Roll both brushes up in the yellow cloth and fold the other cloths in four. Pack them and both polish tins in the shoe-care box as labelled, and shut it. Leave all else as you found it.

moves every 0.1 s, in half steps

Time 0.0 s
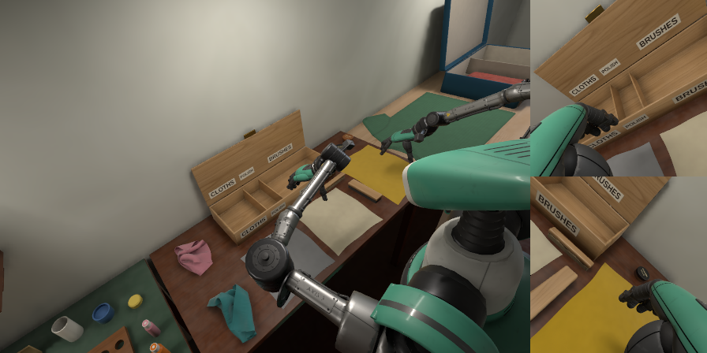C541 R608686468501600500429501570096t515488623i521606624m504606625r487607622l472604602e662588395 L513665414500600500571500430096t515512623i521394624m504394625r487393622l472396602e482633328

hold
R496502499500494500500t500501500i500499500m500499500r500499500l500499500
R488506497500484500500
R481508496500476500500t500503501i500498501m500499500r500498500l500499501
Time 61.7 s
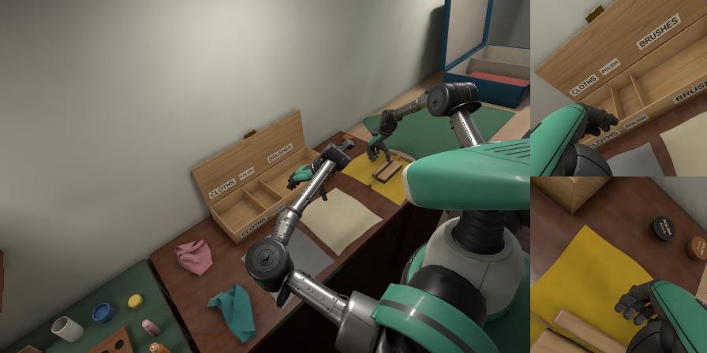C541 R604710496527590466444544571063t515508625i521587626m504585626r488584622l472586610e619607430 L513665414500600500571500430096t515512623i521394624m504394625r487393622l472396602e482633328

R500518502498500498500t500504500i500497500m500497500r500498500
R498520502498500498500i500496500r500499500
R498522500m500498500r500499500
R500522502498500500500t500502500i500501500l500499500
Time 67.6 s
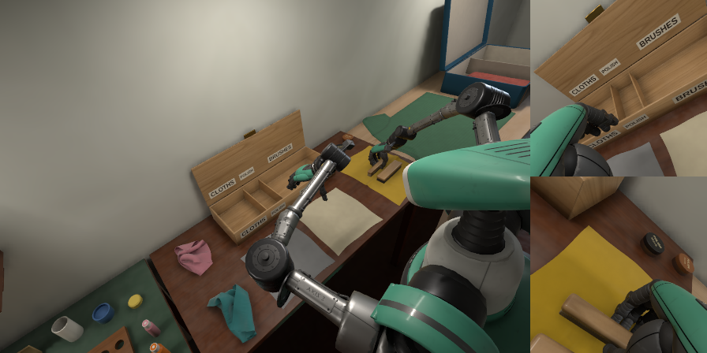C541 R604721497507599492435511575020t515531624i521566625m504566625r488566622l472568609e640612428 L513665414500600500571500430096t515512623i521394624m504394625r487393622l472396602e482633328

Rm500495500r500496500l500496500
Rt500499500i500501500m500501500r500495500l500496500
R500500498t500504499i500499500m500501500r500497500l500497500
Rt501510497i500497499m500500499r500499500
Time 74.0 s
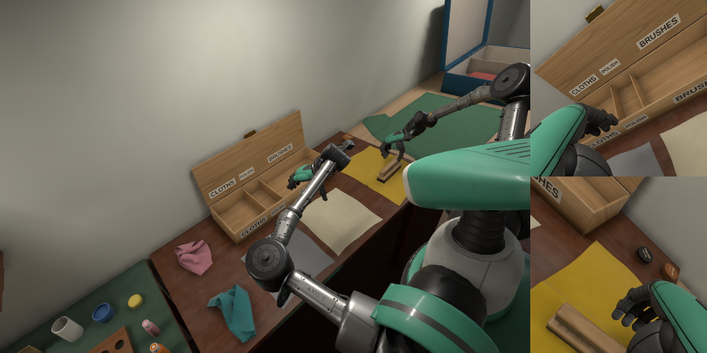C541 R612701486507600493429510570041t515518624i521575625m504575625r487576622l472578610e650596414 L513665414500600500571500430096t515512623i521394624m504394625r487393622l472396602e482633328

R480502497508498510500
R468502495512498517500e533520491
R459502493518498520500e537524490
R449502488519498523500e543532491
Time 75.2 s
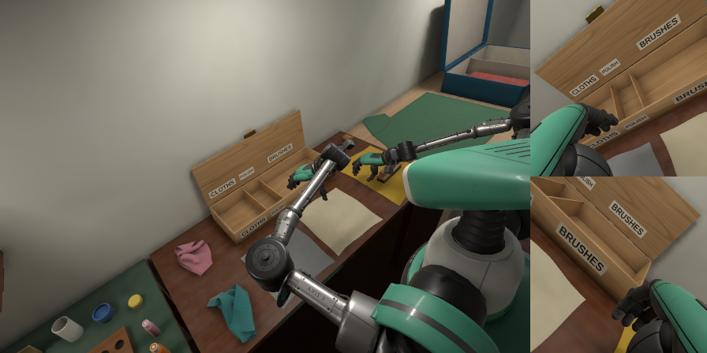C541 R573704461485598512423481560041t515518624i521575625m504575625r487576622l472578610e670622413 L513665414500600500571500430096t515512623i521394624m504394625r487393622l472396602e482633328

R419498369489460483500e492560519
R430490367489454483500e490552518
R444486368491450484500
R458484378493450486500
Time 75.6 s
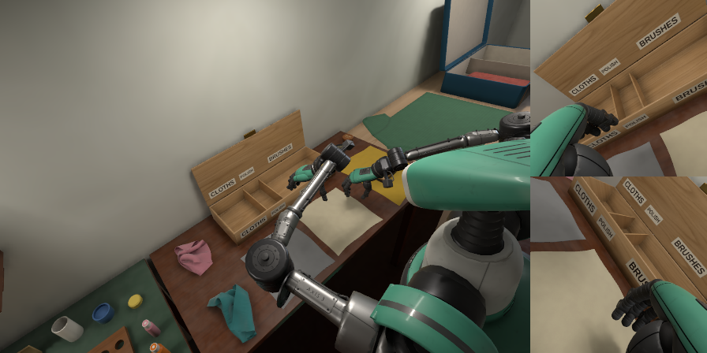C541 R560702434495600503406494533041t515518624i521575625m504575625r487576622l472578610e668634417 L513665414500600500571500430096t515512623i521394624m504394625r487393622l472396602e482634328

R472482397496454489500
R484484418498462491500
R490488444497472493500
R495494470498484498500
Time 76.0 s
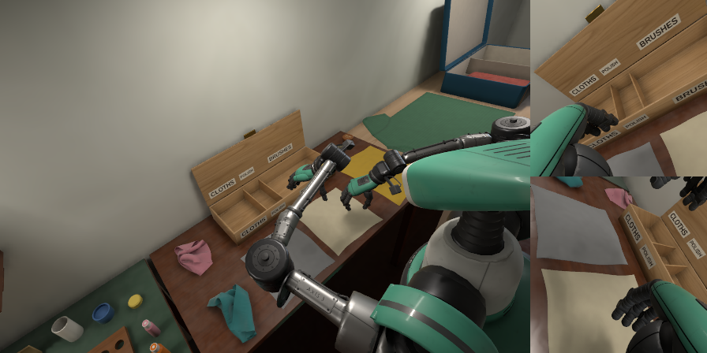C541 R557700419500600500400500509041t515518624i521575625m504575625r487576622l472578610e665638419 L513665414500600500571500430096t515512623i521394624m504394625r487393622l472396602e482634328

R498496489
hold
hold
hold
L502506492500504500500t500499500i500501500r500502500l500501501
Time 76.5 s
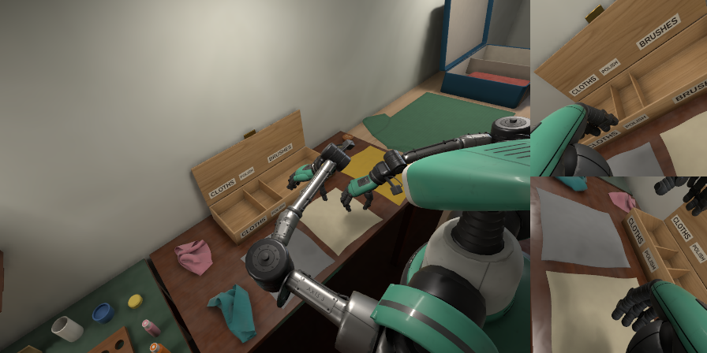C541 R557699418500600500400500508041t515518624i521575625m504575625r487576622l472578610e664638419 L513665414500600500571500430096t515512623i521394624m504394625r487393622l472396602e482634328

L503514486500508500500t500493502i500503501m500502500r500504500l500502501
L503520480500512500500t500498501i500501501r500502500l500501501
L501520476500512500500t500493501i500505501m500501500r500504500l500503502
L502524474500514500500t500489502i500508502m500502500
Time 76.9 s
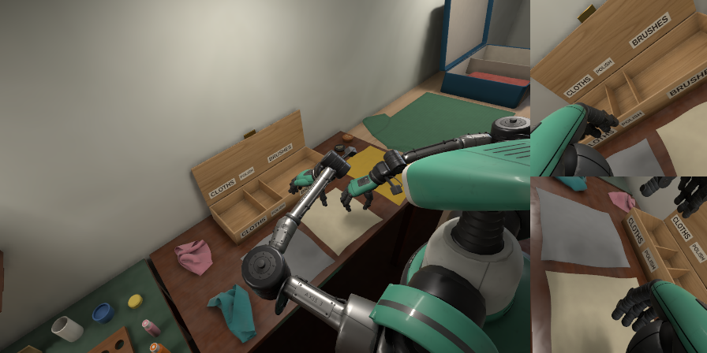C541 R557699418500600500400500508041t515518624i521575625m504575625r487576622l472578610e664638419 L514668410500600500566500425096t515508624i521398625m504395625r488397622l472397603e479636324

L504526472500516500500t500495500i500503500m500505500r500505500l500502501
R500500500 L505528470500518500500r500504500l500503501
L505530468500518500500i500497498m500505500r500505500l500503501
L506532466500518500500i500500498m500505500r500504500l500500501
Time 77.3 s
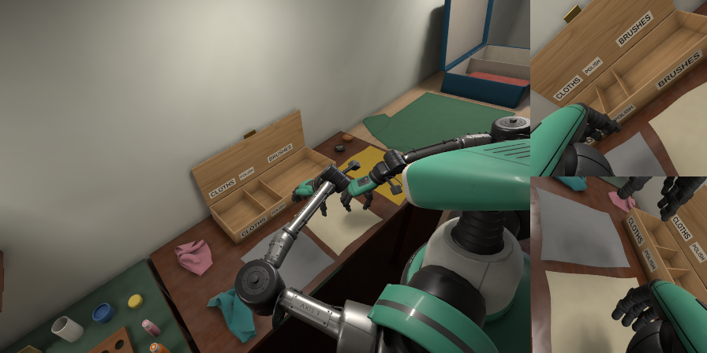C541 R557699418500600500400500508041t515518624i521575625m504575625r487576622l472578610e664638419 L515674405499600501556501417084t515502626i521406627m504400625r488402622l472402605e476640318

L506532464500518500500t500500499i500502498m500505500r500505500l500503502
L506534464498520498500t500496500m500505500r500505500l501505503
L504534466498520498500t500495500i500505499m500505500r500505500l501508503
L504534464500520500500i500503500m500505500r500505500l500503501
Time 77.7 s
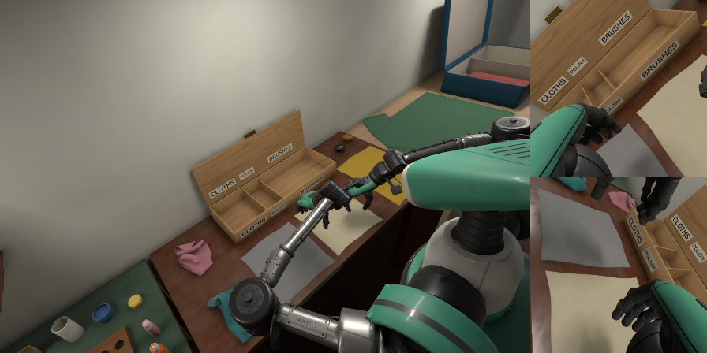C541 R557699418500600500400500508041t515518624i521575625m504575625r487576622l472578610e664638419 L516680398500600500546500411079t515501625i521408626m504406625r488408622l472406607e472644310

L506534464500520500500t500496500i500504500m500505500r500505500l500504501e487510458
L506534464500520500500t500496500i500504500m500505500r500505500l500505501
L504532466500520500500t500493500m500505500r500505500l500507501
L504532466500518500500t500496500i500504500m500505500r500505500
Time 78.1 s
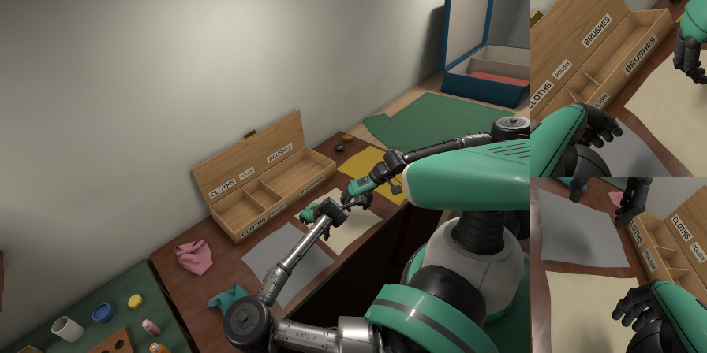C541 R557699418500600500400500508041t515518624i521575625m504575625r487576622l472578610e664638419 L517688390500600501531501405066t515494625i521414626m504413625r488415622l473413609e470646301

L505530468500518500500t500496500i500504500m500505500r500505500l500505500
L505530468500518500500t500496500i500504500m500505500r500504500
L505528470498516500500i500504500m500505500r500505500l500504500
L504526474498514500500t500496500i500505500m500505500
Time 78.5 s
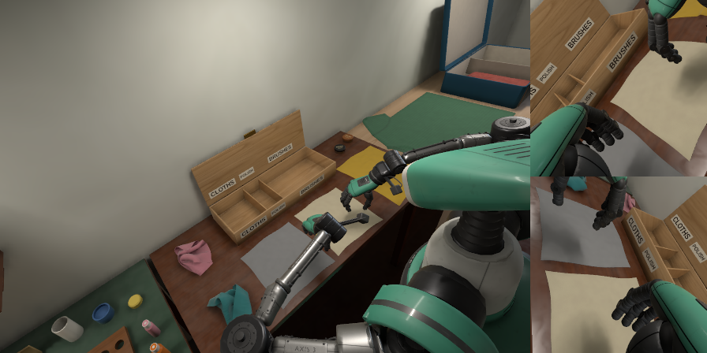C541 R557699418500600500400500508041t515518624i521575625m504575625r487576622l472578610e664638419 L518695384500600500519500402056t515489625i521419626m504419625r488420622l473419609e469649293

L503524476500514500500t500496500i500505500m500505500r500504500l500504500
L503520478500512500500t500496500i500505500m500504500
L502516482500510500500t500496500
L503510488t500499500i500501500m499500500
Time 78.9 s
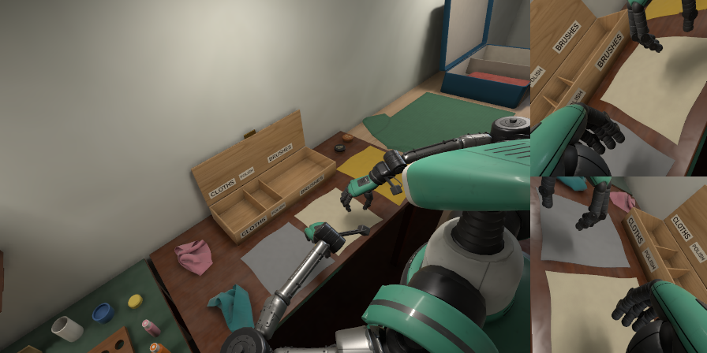C541 R557699418500600500400500508041t515518624i521575625m504575625r487576622l472578610e664638419 L519699380500600500511500401046t515485625i521424626m504424625r488424622l473422609e469651288

Lt500494499i500504499m500502499
Lt500498500i501500500m500501500
Lt500496500i500502500
Lt499500500i500498500
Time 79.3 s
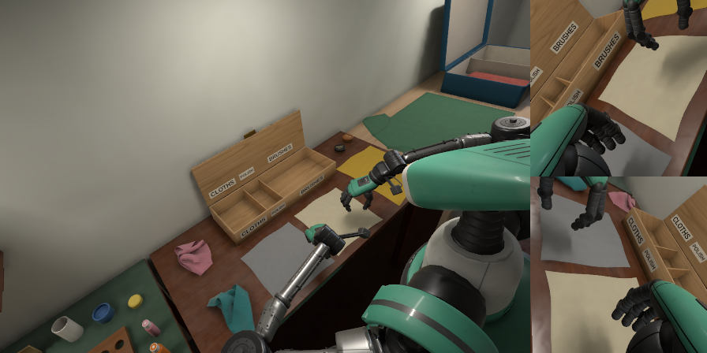C541 R557699418500600500400500508041t515518624i521575625m504575625r487576622l472578610e664638419 L519699379500600500510500401040t515481624i521426625m504425625r488424622l473422609e469651287

Li500499500 B500496499
Lt500501500 B499490498
B498482497
B498475495
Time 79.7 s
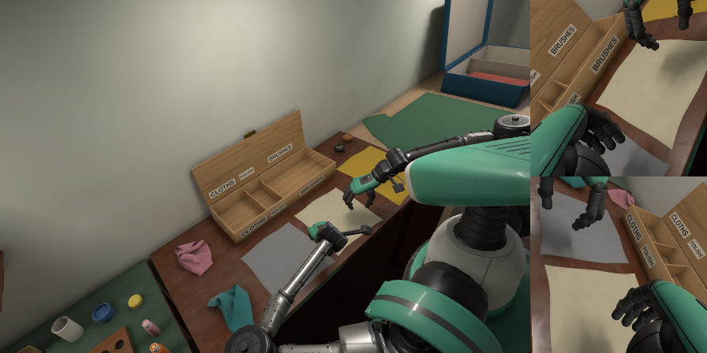C541 R561699421500600500400500508041t515518624i521575625m504575625r487576622l472578610e668638421 L522699382500600500510500400042t515482624i521425625m504425625r488424622l473422609e471651290

L505498503 B497468493
B496462492
B496457491
B496452490
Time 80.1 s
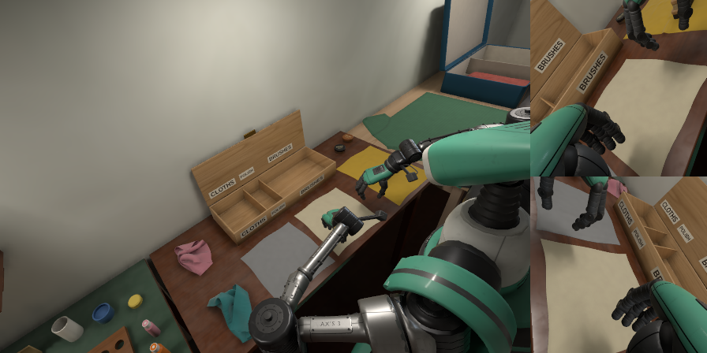C541 R576699432500600500401500511041t515518624i521575625m504575625r487576622l472578610e681638429 L537699394500600500507500400042t515482624i521425625m504425625r488424622l473422609e482651302

B495448489
B494444489
B494442488
B494440488
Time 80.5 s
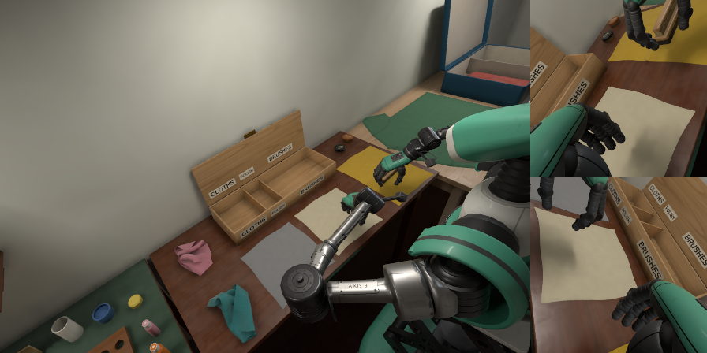C541 R598699447500600500401500514041t515518624i521575625m504575625r487576622l472578610e702638440 L557699411500600500504500400042t515482624i521425625m504425625r488424622l473422609e499651320

B494440488
B494440488
B495441488
B495444488
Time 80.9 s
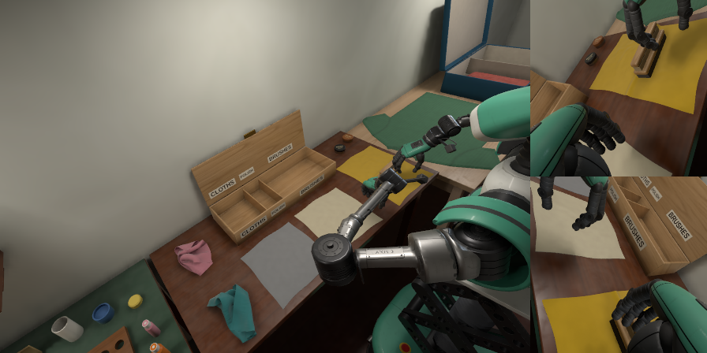C541 R621699462500600500402500518041t515518624i521575625m504575625r487576622l472578610e726638452 L580699427500600500500500400042t515482624i521425625m504425625r488424622l473422609e518651338

B495447489
B495452490
B496456492
B496462492
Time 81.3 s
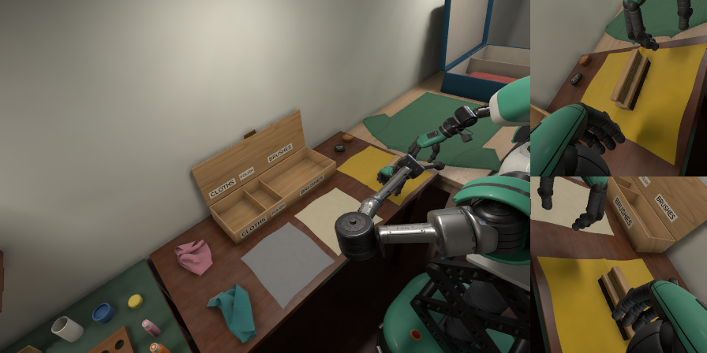C541 R640700474500600500402500520041t515518624i521575625m504575625r487576622l472578610e745638461 L598699440499600500498500400042t515482624i521425625m504425625r488424622l473422609e535651353

B497468493
B498475495
B499482497
L497500497500502498500 B499489498
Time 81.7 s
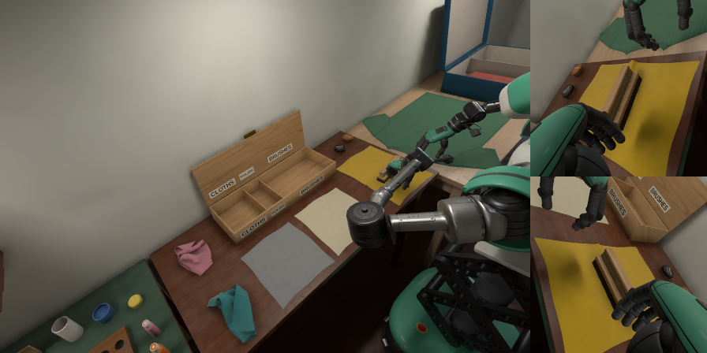C541 R650700479500600500402500522041t515518624i521575625m504575625r487576622l472578610e756638466 L607699446499600500496500400042t515482624i521425625m504425625r488424622l473422609e544651361

hold
hold
hold
hold
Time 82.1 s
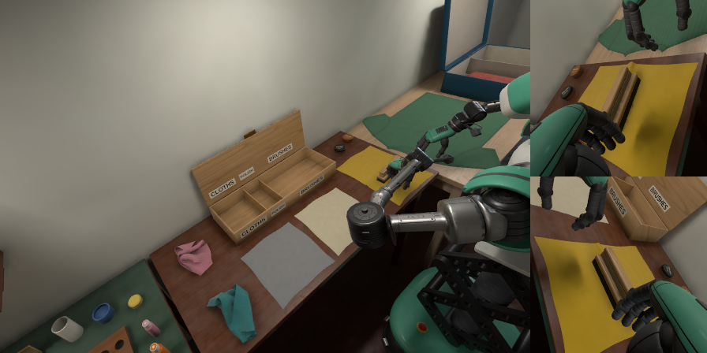C541 R650699479500600500402500522041t515518624i521575625m504575625r487576622l472578610e757638466 L607699446500600500495500400042t515482624i521425625m504425625r488424622l473422609e545651362

hold
hold
Lt500502501i500497501m500502499
Lt499510502i498488502m500516490r500509497l501504500
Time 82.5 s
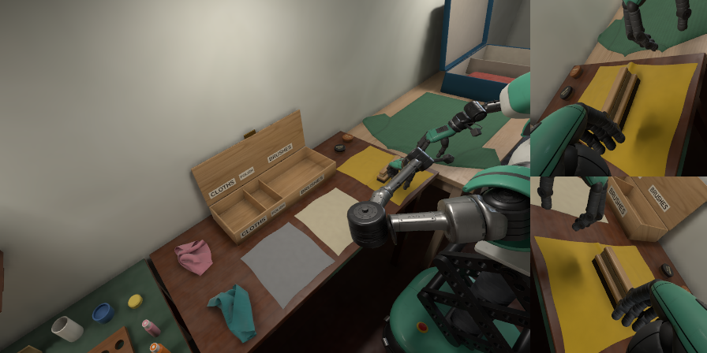C541 R650699479500600500402500522041t515518624i521575625m504575625r487576622l472578610e757638466 L607699446500600500495500400043t515483625i521423626m504426624r488424622l473422609e545651362

Lt500521501i496481501m501526474r501527482l504522493
Lt500524499i495475498m502528459r502534462l506536476
Lt501521497i496481496m502515462r502525451l505532459
Lm501506479r501508466l501516460
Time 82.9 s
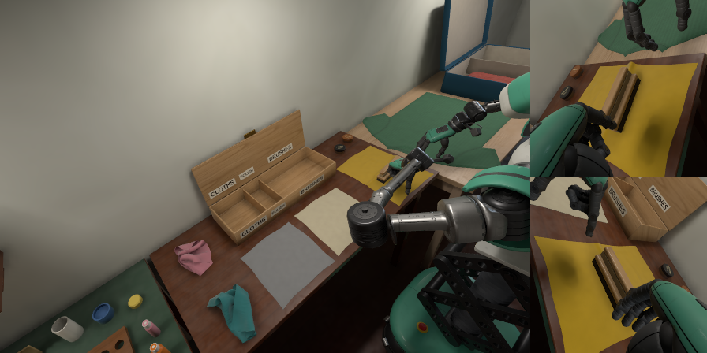C541 R650699479500600500402500522041t515518624i521575625m504575625r487576622l472578610e757638466 L607699446500600500495500400065t515507625i516398625m506456585r489459585l478458586e545651362

Lm500502492r501501483l500503475
Lm500500496r500500495l500500490
Lr500501497l501500496
Rt500499500i499502500 Lr500500498
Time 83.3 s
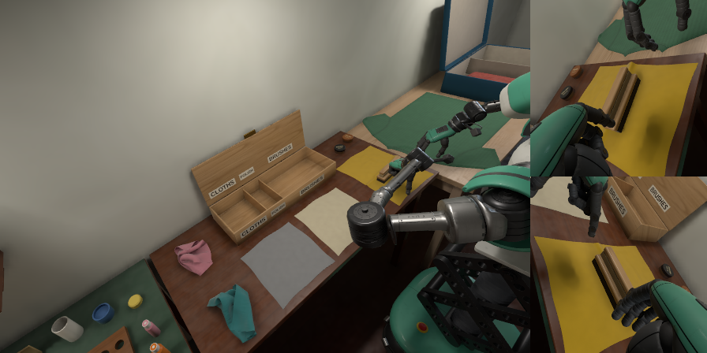C541 R650699479500600500402500522041t515518624i521575625m504575625r487576622l472578610e757638466 L607699446500600500495500400072t516512623i515394623m506456575r490460567l478461560e545651362

Rt500493501i498510502m500491497r500495498l500499500 Lm500500499
Rt500482501i497517501m501476479r501480487l503484496
Rt500477500i495525499m502469459r502465464l506466481
Rt501478498i496521497m502479459r503470455l507463460
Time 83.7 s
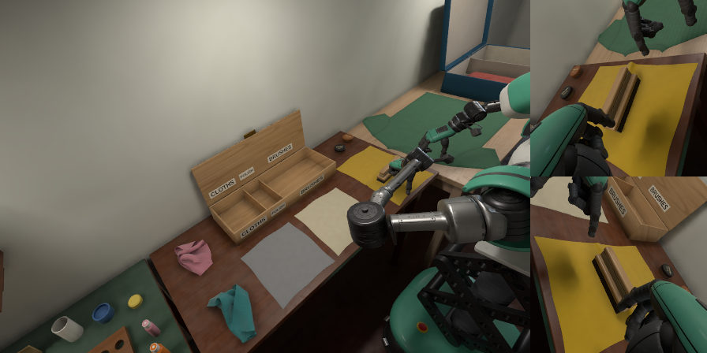C541 R650699479500600500402500522058t515499625i517598626m505546595r489546598l477551599e757638466 L607699446500600500495500400072t516512623i515394623m506457574r490460566l479461559e545651362

Rt500485497i497513497r502485463l504478457
Rm501498490l500495473
Rm500500494l500502488
Rr500501495l500501495
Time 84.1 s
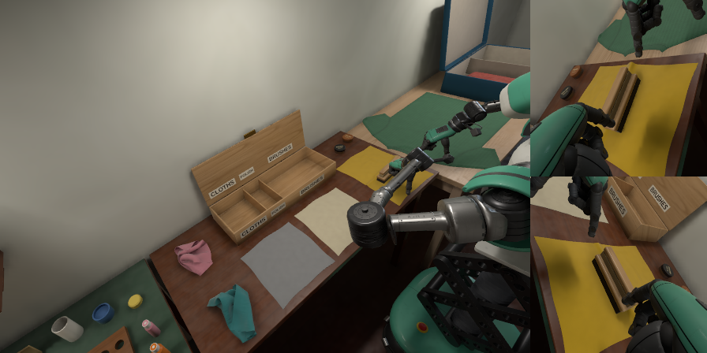C541 R650699479500600500402500522070t515488623i515605624m506543576r490539570l479539562e757638466 L607699446500600500495500400072t516512623i515394623m506457574r490460566l479461559e545651362

Rm500501497
R500502498500496500500t500501501i500499500 L500502500500502500500t500498501i500502501
R500506498502492500500 L500506498500508502500
R501508496504486499500t500505502i500499501 L502508498501514504500t500496501i500504501
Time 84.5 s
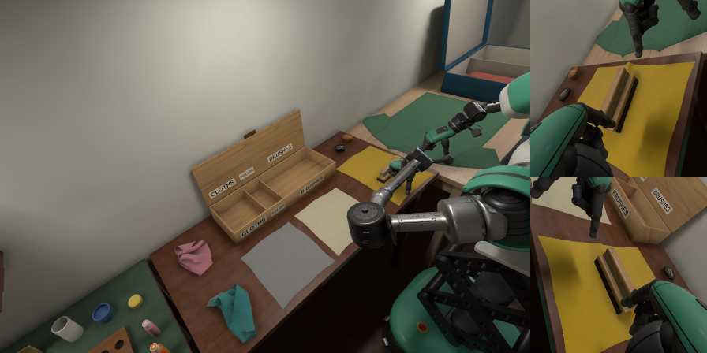C541 R650700479500600501402499518068t515489623i515600625m506544574r490540567l479539560e757638466 L607700446499600500492500400070t516511623i515396624m506457574r490460566l479461559e545651361

R501510494504482499500t500503501i499500500 L502510498501518504500i500503501
R501512494504480499500t500504501i500499500 L502510498501518504500t500494501i500505501
R501512494504478499500t500508502i500494502m500500499r500501498 L502512498501520504500t500494502i500507502
R502512492506478499500t500502500i500498500m500499500r500501499 L503512497501522506500t500498500i500504500
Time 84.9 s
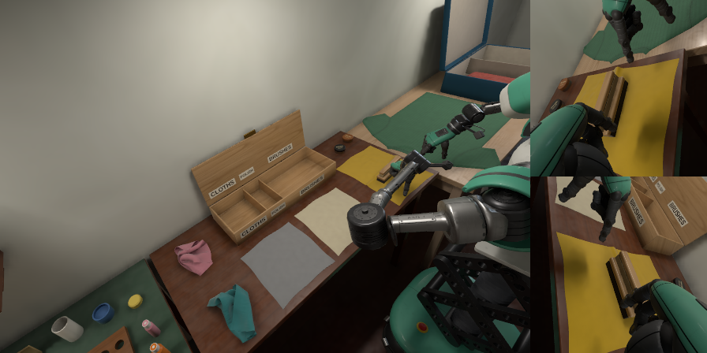C541 R650703478500600504400500503060t515496625i515598626m506544574r490540566l479539559e757639466 L608702446496600501478500402060t516505625i515403626m506457574r490460566l479461559e544651361

R502512492506476499500t500503500i500496500m500499500 L503512497501522506500t500498500i500503500
R502514492506476499500m500500501 L502510498501522504500t500494499i500502499
R501514494506476501500t500502499i500496499 L502512498501524504500i499504500
R501514494506476501500t500507500i500496500 L502514498503524505500t499493499i499504500
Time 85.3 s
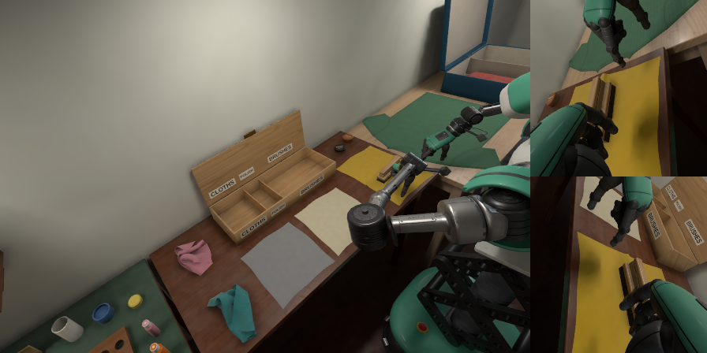C541 R651705477498600509401499486055t515498625i515594625m506543575r490541566l479539559e756640467 L608705446492600503462500407052t516499624i515407625m506457574r490460566l479461559e544651360

R501514494506476501500t500503500i500496500 L505514497503524505500t499497500i500505500
R502514492506476501500t500507500i500494500 L505514497503522505500t499495500i500504500
R502514492506476501500t500503500 L503514497503522507500t500495500i500504500
R501514494506476501500t500509500i500495500 L503514497503522505500t500496500i500505500
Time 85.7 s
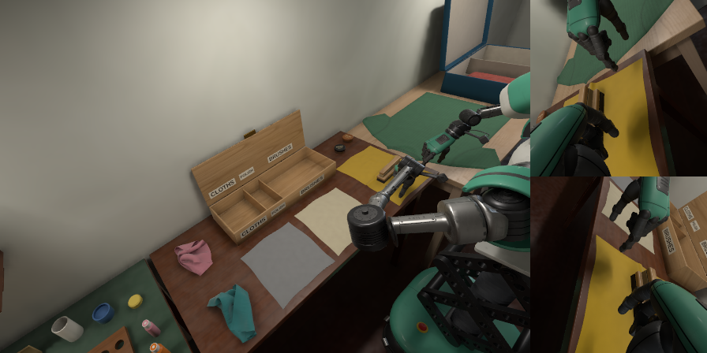C541 R651708476496599512404500471046t515504625i515588625m506543575r490541566l479539559e756641467 L609708445489599506450500413045t515494624i515411625m506457574r490460566l479461559e544651360

R501516494504478501500t500503500i500495500 L502514498503520505500t500496500
R501516494504480501500t500508500i500495500 L502514498502518502500t500496500i500504500
R501516494504482501500t500503500i500495500 L503516497502516502500i500505500e500494502
R503516497504484501500t500508500i500495500 L500514498502516502500t500497500
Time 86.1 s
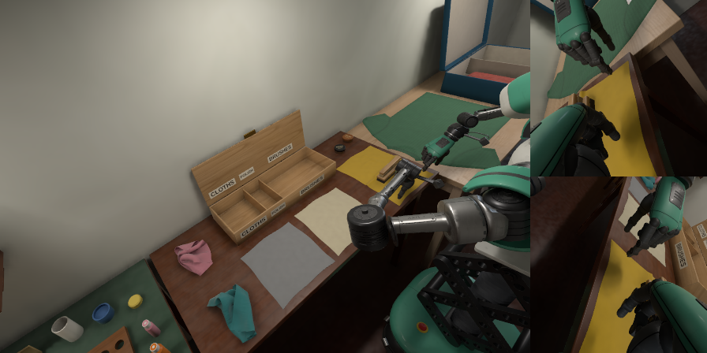C541 R651712474493599514410500456036t515511625i515582625m506543575r490541566l479539559e755643468 L609711445488599510438500422037t515489624i515418625m506457574r490460566l479461559e544651359

R503516497504486501500t500502500i500495500 L500514498503514503500t500497500i500505500
R500516498502490500500t500502500i500495500 L502516498502510502500t500497500i500505500
R500516498500492500500t500503500i500496500 L502516498502506500500t500497500i500505500
R500516498i500496500 L500518500500504500500t500496500i500505500
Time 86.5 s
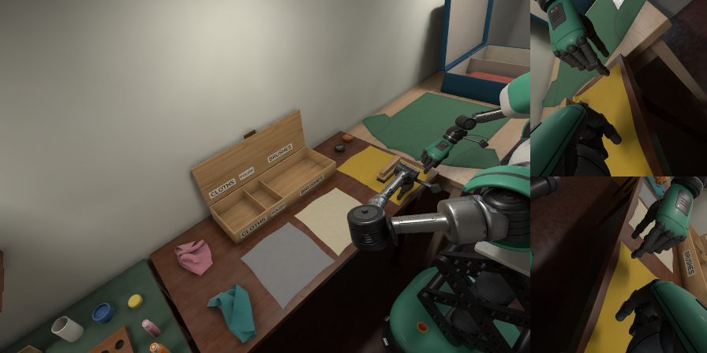C541 R651715474491599515413500450030t515515625i515576625m506543575r490541566l479539559e754645468 L609714445487598512433500426031t515486624i515423626m506457574r490460566l479461559e544651360

R500518500500498500500t500504500 L500518500500504500500t500496500
R500520500502498500500t500505500i500497500 L500520498t500496500i500503500
R500522500t500505499i500496499m500500499 L500520500t500496500
R500522500500498500500t501510498i501490498m500500497r500500498l500500498 L500522500t500496500i500503500
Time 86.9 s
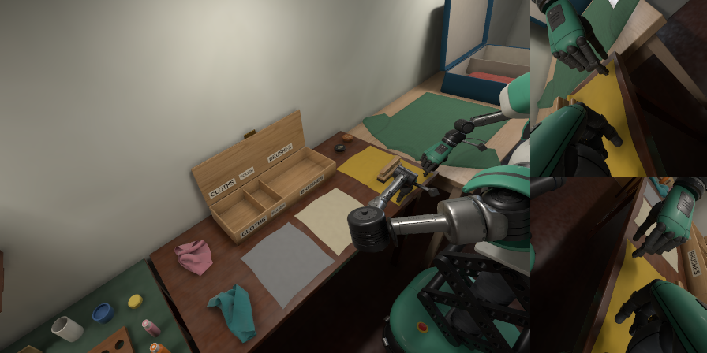C541 R651719474491598515414500449023t515520625i515573625m506543575r490541566l479539559e753647468 L609718445487598512432500427025t515482624i515426626m506457574r490460566l479461559e545653360

R500520500t500501500i500499500m500500499r499500500l500500501 L500522500500502500500t500496499i500506499
R500518500t500505500i500496500m500500499r500500499l500500499 L500520498t500499500i500502500
R500514500t499498501i499504501m500500502r500500501l500500501 L500514500t500497499i500504499
R500510500 L498512498t501491499i501508499m500500498r500500498l500500498
